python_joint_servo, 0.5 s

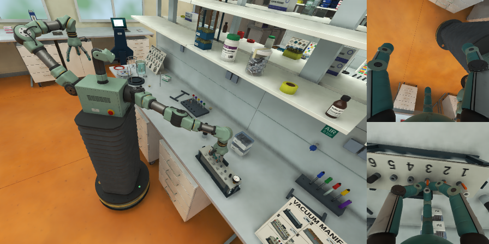R joints 86 128 -101 32 -103 96 43, -214 -816 1030, 3 -8 -100, 98 19 1, 7, tips 0 -13 145, 9 5 145, -10 5 145. L joints -1 140 26 105 -74 115 -98, 319 321 1366, 0 0 -100, 0 -100 0, 142, tips 0 82 147, 71 -41 147, -71 -41 147. Torso joints 449. Base. Camera -927 -545 1903, 77 -1 -64, 8 -99 11
right.servo_j([1.495, 2.230, -1.758, 0.554, -1.802, 1.680, 0.746])
right.gripper.move(0.007)
right.move_thumb(0.000, -0.013, 0.145)
right.move_index(0.009, 0.005, 0.145)
right.move_middle(-0.010, 0.005, 0.145)
left.servo_j([-0.010, 2.438, 0.455, 1.838, -1.289, 2.003, -1.715])
left.gripper.move(0.142)
left.move_thumb(0.000, 0.082, 0.147)
left.move_index(0.071, -0.041, 0.147)
left.move_middle(-0.071, -0.041, 0.147)
torso.move(0.449)
base.move(0.000, 0.000, 0.000)

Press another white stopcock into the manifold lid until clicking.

right.servo_j([1.518, 2.219, -1.778, 0.532, -1.801, 1.673, 0.738])
right.gripper.move(0.018)
right.move_thumb(0.000, 0.010, 0.131)
right.move_index(-0.018, -0.010, 0.123)
right.move_middle(0.018, -0.010, 0.122)
left.servo_j([-0.011, 2.442, 0.459, 1.838, -1.286, 2.003, -1.712])
